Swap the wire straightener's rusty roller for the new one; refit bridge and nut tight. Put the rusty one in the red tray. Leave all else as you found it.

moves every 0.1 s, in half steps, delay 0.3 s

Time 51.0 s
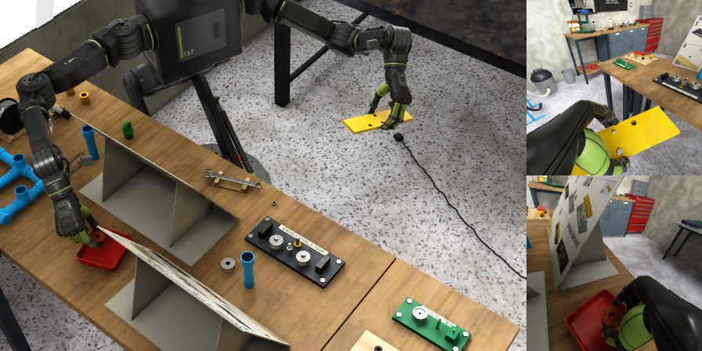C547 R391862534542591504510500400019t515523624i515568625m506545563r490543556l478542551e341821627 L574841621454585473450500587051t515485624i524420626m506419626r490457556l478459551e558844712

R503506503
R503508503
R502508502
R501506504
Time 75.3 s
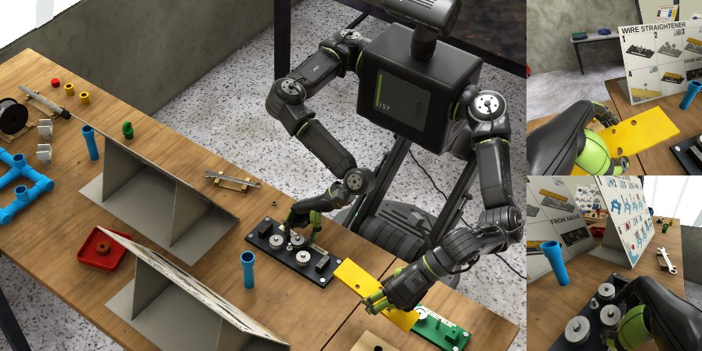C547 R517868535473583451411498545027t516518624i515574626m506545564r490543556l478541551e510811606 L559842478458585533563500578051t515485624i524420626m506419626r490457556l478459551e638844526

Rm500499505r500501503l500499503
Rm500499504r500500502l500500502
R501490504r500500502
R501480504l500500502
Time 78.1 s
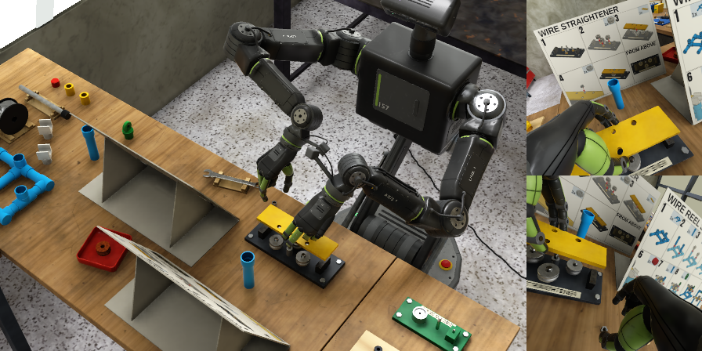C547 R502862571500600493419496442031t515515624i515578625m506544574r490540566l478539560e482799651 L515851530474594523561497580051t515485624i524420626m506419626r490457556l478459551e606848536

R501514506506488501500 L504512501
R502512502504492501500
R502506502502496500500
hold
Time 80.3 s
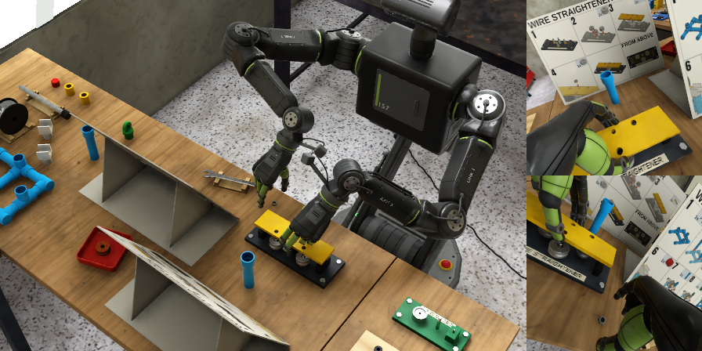C547 R502867572500600500426499432064t515494625i515601625m506544574r490540566l478539560e480801653 L514856530474594523561497579051t515485624i524420626m506419626r490457556l478459551e607852537

hold
Rt500509502i500491502
Rt500511502i500489502 L502502500e503496497
Rt500513501i500487501 L502506502498502498500
Rt500510496i500489494 L504506501
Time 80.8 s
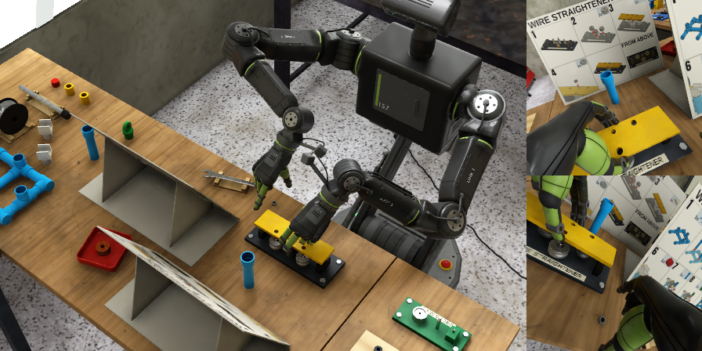C547 R502867572500600500426499432069t515490624i515603624m506544574r490540566l478539560e480801653 L514856530474594523561497579051t515485624i524420626m506419626r490457556l478459551e607852537

Rt500508493i500490489 L504506501500500500500
Rt500510487i501489483 L504506501
Rt501510485i501490487 L502506500
Rt501512489i501490494 L502506500
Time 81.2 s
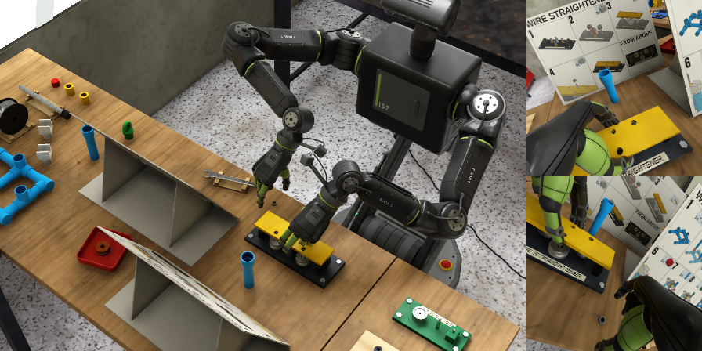C547 R502867572500600500426499432046t515505623i515587622m506544574r490540566l478539560e480801653 L514858530475594523561497579051t515485624i524420626m506419626r490457556l478459551e607852537

Rt501512494i501490499 L502506500
Rt501510498i501490500 L504506501
Rt501509499i501495499 L504506501
Rt500499500i500499499 L502504500
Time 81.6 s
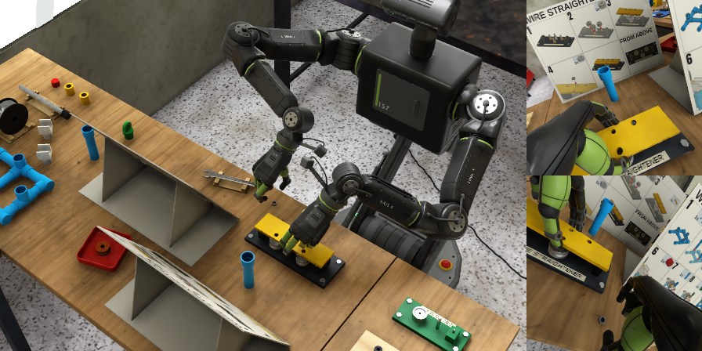C547 R502867572500600500426499432023t516520607i517572608m506544574r490540566l478539560e480801653 L514860530475594523561497579051t515485624i524420626m506419626r490457556l478459551e608853537

Rt500498499i501497499m500500499r500500499l501500499 L502504500
Rt500499500i500498501m500500501r500500501l501500500 L502502500
Rt500503500r500500501 L502500500
Rt501504500m500500501
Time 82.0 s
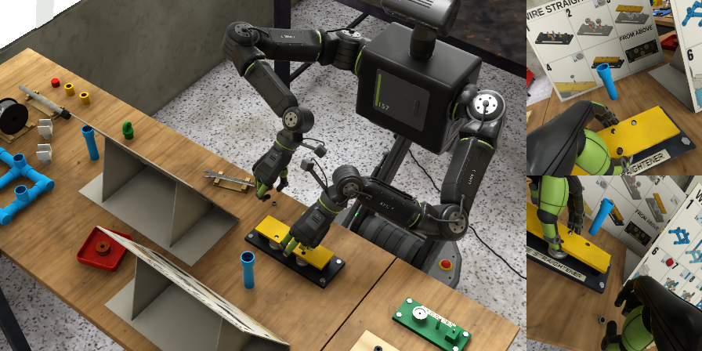C547 R502867572500600500426499432015t517525607i517567607m506544574r490540566l478539560e480801653 L514862530475594523561497579051t515485624i524419626m506419626r490457556l478459551e608854537

Rt500501500i500498499r500500499
Rt500503499i501495498m500500498r500500498l500500498
Rt500499500i500499499m500500499r500500499l500501500
Rt500501500i500502500r500500501l500500501 Lt501480496i498511498m501510498
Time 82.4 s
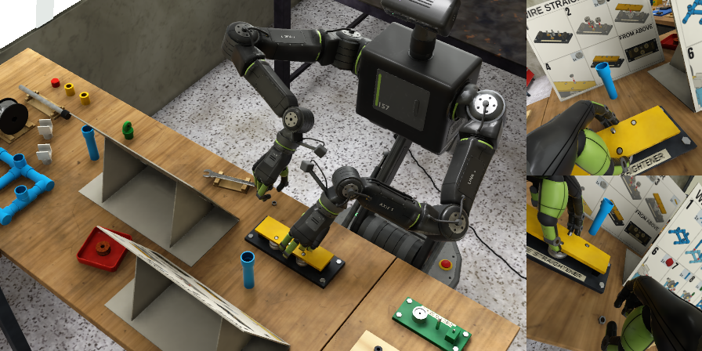C547 R502867573500600500426499432012t517527606i517565608m506543575r490540566l479539560e480801653 L514862530475594523561497579051t515485624i524420625m506419626r490457556l478459551e608854537

R502498502500498500500m500500501r500500501l500500501 Lt500497500i500502500m500502500
Lt500502500i500498500m500498500
R504500501500496500500 L503498503t500503500i501496500m499496500
R504500501 L503496503t500509500i500492500m500492500r500501501l500501501
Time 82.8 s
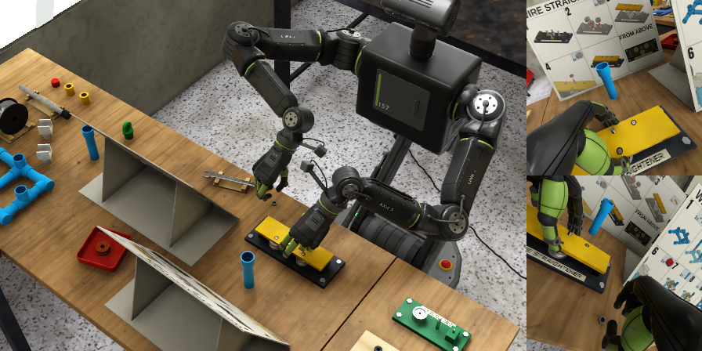C547 R502867573500600500427500432010t517528606i518564607m507543574r490540566l479539560e480801654 L514862530475594523561497579052t515486624i523419625m506419626r490457556l478459551e608854537

R502502500500496500500 L502486500t500513500i500486500m500487500r500503503l501502503
R502502500500494500500 L502472500t500509500i500492500m500493500r500502506l501502505
R502502502500494500500 L502460500i500499500m500498500r500501504
R503502503500494500500 L507452495t500499500r500500503
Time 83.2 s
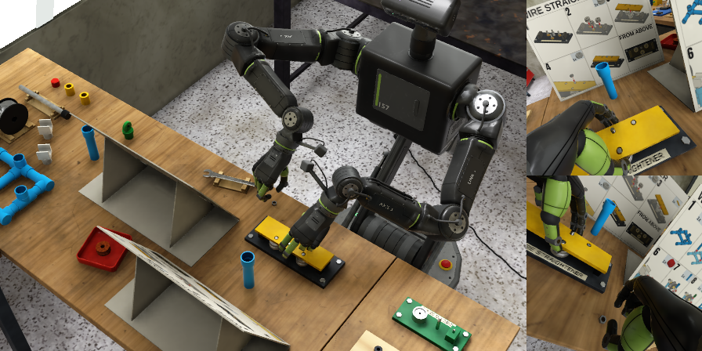C547 R502867573500600500428500431010t517529606i518565607m507543574r490540566l479539560e480802654 L515862530475594523561497579065t515493625i524413626m506412626r490458556l478459551e608854537

R504502501500494500500 L516444485502500502500t500499500r500499504l500500502
R504502501500494500500 L527440471503500505500r500500504
R504502501500492502500 L543444454505500507500r500500502l500500502
R504502501500492502500 L556450441505500507500r500500502
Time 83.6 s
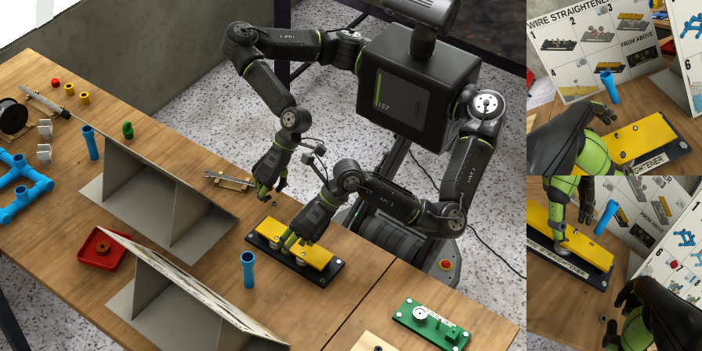C547 R502868573500600500431500427010t517529606i518565607m507543574r490540566l479539560e480803655 L515853529475594523561497579075t515498625i524408626m506407626r490460562l479461556e607849535

R502502500500492500500 L564462432503500507500l501500502
R502504500500492500500 L567470427503500507500
R502506502500492500500 L568478425505502505500
R502506502500492500500 L568482425505502505500
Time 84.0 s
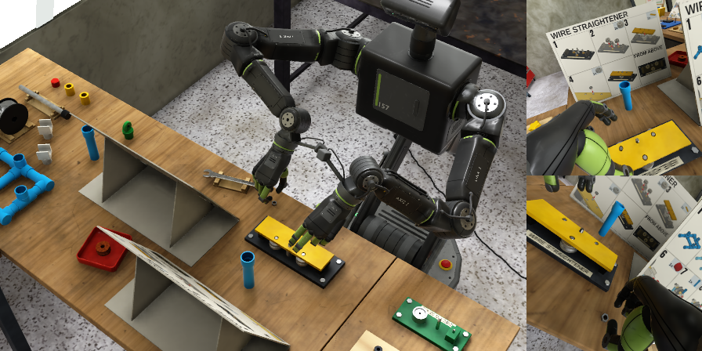C547 R502869573500600500436500423010t517529606i518565607m507543574r490540566l479539560e479803657 L525842519470592526561498579075t515498625i524408626m506408626r490460565l478461558e615845531

R502506502500492500500 L568486425503500507500
R502506500500494500500 L567492427503500507500e550494488
R502508502500494500500 L567496427505500507500e547492490
R502510502500494500500 L562498432503500507500
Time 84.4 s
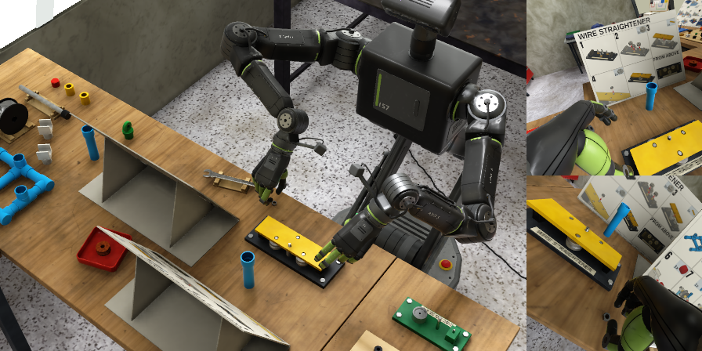C547 R502871573500600500441500419010t517529606i518565607m507543574r490540566l479539560e479805658 L541837500466590529562499578075t515498625i524408626m506408626r490460566l479461559e626844527

R502512502 L556504439503500505500
R500510502498498500500 L548508449503500505500
R500510502e500500498 L538510459503498505500
R502510502 L529512470
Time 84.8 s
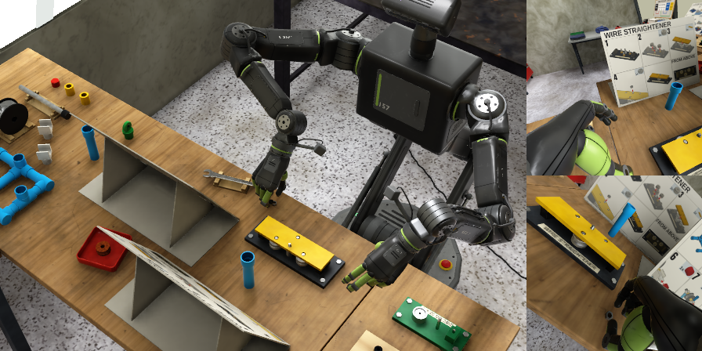C547 R503874573500600500444500417010t517529606i518565607m507543574r490540566l479539560e478806658 L555837485462587531563499578075t515498625i524408626m506408626r490460566l479461559e635843526

R502506500 L518514483502500502500
R500506502 L512514492
R500504502 L505504497500500502500
L502498500
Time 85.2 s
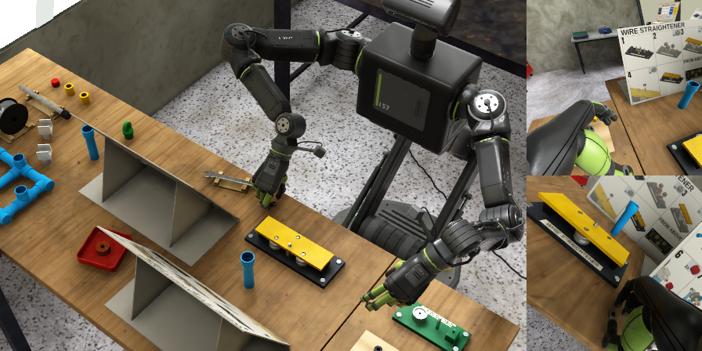C547 R503876573500600499445500417010t517529606i518565607m507543574r490540566l479539560e478806658 L561840478459585533562499578075t515498625i524408626m506408626r490460566l479461559e638843526

R502500502
hold
hold
R500498502
